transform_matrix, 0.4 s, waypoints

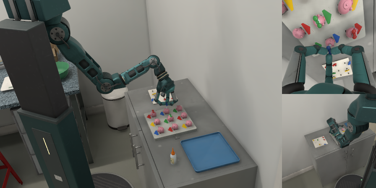R 329 -381 66, 0 0 -100, 26 97 0, 9, tips 0 -13 136, 12 7 136, -10 6 136. Base. Camera -816 -923 943, 72 44 -53, 46 -88 -11
matrix: -0.965 0.261 -0.003 0.329 0.261 0.965 0.004 -0.381 0.004 0.003 -1.000 0.066; gripper: 0.009; thumb: 0.000 -0.013 0.136; index: 0.012 0.007 0.136; middle: -0.010 0.006 0.136
base: 0.000 0.000 0.000

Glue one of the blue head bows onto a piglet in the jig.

matrix: -0.974 0.223 -0.044 0.328 0.223 0.975 0.019 -0.380 0.048 0.009 -0.999 0.060; gripper: 0.006; thumb: 0.000 -0.012 0.135; index: 0.010 0.006 0.135; middle: -0.009 0.006 0.135
